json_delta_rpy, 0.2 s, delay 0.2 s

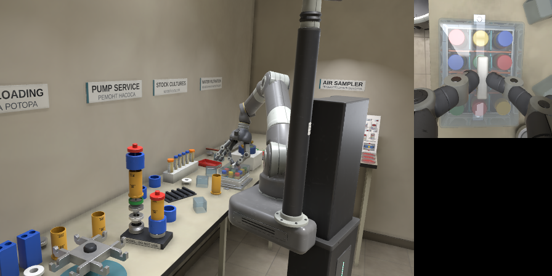R 539 -380 116, -3 34 -94, 97 25 6, 7, tips 0 -17 175, 30 95 176, 0 14 177, -30 96 176. Base. Camera -425 909 595, 66 -72 -22, -74 -68 3

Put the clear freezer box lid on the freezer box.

{"arm": {"position": {"x": -0.8, "y": 0.3, "z": -0.5}, "grip": 0.00, "thumb": {"thumb_x": 0.0, "thumb_y": -9.3, "thumb_z": 4.7}, "middle": {"middle_x": 0.0, "middle_y": 13.8, "middle_z": 7.9}}}
